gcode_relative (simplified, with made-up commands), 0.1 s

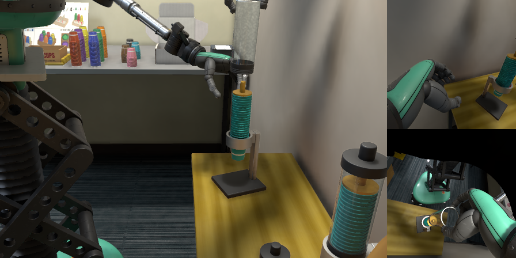R 440 -251 402, 9 -13 -99, -79 59 -15, 26, tips 16 18 124, 17 74 125, 6 45 63, -10 43 56, -22 42 50. L 503 -72 172, -5 -70 -71, -90 34 -28, 41, tips 15 -19 124, 21 -75 125, 4 -75 125, -12 -76 122, -27 -78 109. Camera 75 -888 456, 35 85 -39, 93 -37 1

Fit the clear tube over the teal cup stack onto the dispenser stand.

T1 G91 G1 X0.7 Y1.3 Z-8.0 A0.0 B0.0 C1.6 S10.8
